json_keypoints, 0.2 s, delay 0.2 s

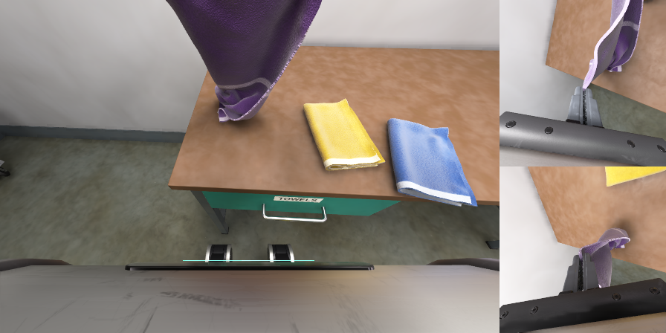R 481 -116 1139, 60 21 -77, -79 0 -61, 4. L 479 150 1135, 60 -21 -77, -79 0 -61, 2. Base. Head 0 58. Camera 109 0 1178, 53 0 -85, 0 -100 0
{"right": {"points": [409.4, -141.4, 1232.4, 490.5, -116.3, 1146.7, 471.7, -116.4, 1132.2]}, "left": {"points": [407.6, 175.5, 1227.8, 470.1, 149.9, 1128.0, 487.9, 149.8, 1141.7]}, "base": [0.0, 0.0, 0.000], "head": [-0.001, 1.011]}

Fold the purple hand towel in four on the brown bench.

{"right": {"points": [368.2, -141.4, 1256.7, 454.9, -116.3, 1176.6, 435.0, -116.4, 1159.4]}, "left": {"points": [366.1, 176.1, 1252.6, 434.7, 150.4, 1157.1, 449.9, 150.4, 1170.1]}, "base": [-0.1, 0.0, 0.000], "head": [-0.002, 1.010]}
